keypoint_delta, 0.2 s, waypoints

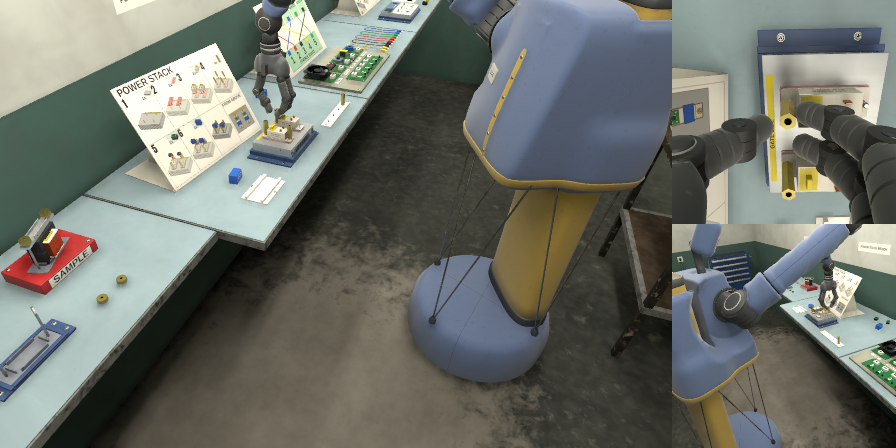R -177 651 1372, 0 100 0, 91 0 -41, 17, tips 0 -21 177, 15 19 179, -15 19 178. Base. Camera 1579, 2 63 77, 100 -3 0

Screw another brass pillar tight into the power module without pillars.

R503499498502501485499501517t500499500i500500500m500500500 B500500500
